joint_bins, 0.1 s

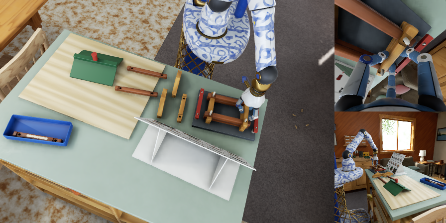R joints -8 35 10 103 -7 40 -58, 512 139 72, 2 4 -100, 18 98 4, 32, tips 0 -12 147, 23 19 146, -23 19 147. Torso joints 571. Base. Camera 1100 -248 1022, -51 4 -86, -4 100 7

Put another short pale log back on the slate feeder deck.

128 128 128 128 128 128 128 57 128 126 128 130 128 128 126 128 128 128 128 128 128
